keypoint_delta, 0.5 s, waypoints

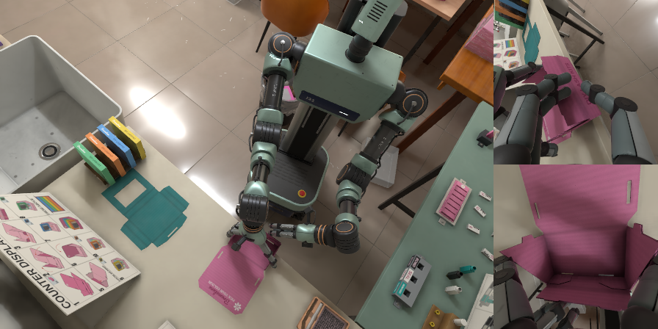R 140 997 206, 11 96 -25, -75 24 62, 126, tips 0 -87 137, 12 87 138, -12 88 137. L 217 985 267, -75 62 23, 66 73 15, 13, tips 0 16 145, 12 -14 147, -12 -14 146. Base. Camera 1039, 11 89 45, 99 -12 0

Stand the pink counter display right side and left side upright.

R500501500500502500500500500t500505503i500498502m500498503 L478503488512509501504507493t500500500i500500500m500499501 B500500500
